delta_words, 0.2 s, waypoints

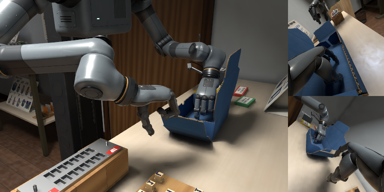R 51 262 532, 36 92 16, 85 -39 36, 43, tips 17 3 124, 27 82 125, 6 44 75, -13 40 67. L 207 357 777, 0 100 0, 36 0 93, 23, tips 17 -19 124, 26 -73 125, 6 -44 75, -13 -40 66. Base. Camera 376, 0 34 94, 100 1 0

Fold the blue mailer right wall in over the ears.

R right 1 down 24 near 1 tipaway 0 close 10t500509500i500496500m500500500r500500500 L down 12 away 3 tipaway 0t499499500i500498500m500500500r500500500 B500500500
